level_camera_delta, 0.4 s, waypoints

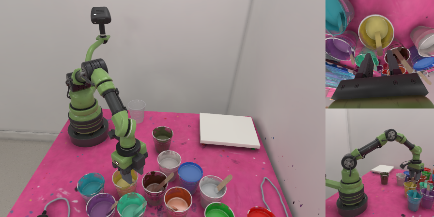R -82 585 474, 6 100 -4, 65 0 76, 36. Camera 728, 1 58 81, 100 -2 0

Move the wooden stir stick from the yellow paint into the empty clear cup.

R503528498500500500500
